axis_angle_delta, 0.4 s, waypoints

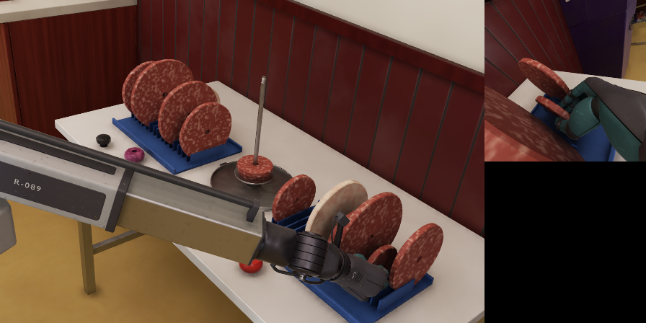R 555 -685 80, 85 12 -52, 0 -97 -24, 16, tips 15 31 122, 23 64 123, 6 62 124, -8 31 78, -18 32 70. Base. Camera -418 -869 886, 76 40 -52, 51 -86 7

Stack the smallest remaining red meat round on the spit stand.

position: -0.1 0.0 0.0; gripper: 1.6; thumb: 0.0 -0.2 0.1; index: 0.0 -0.6 -0.1; middle: 0.0 0.1 -0.1; ring: 0.0 0.0 -0.1; little: 0.0 0.0 0.0
base: 0.0 0.1 0.0
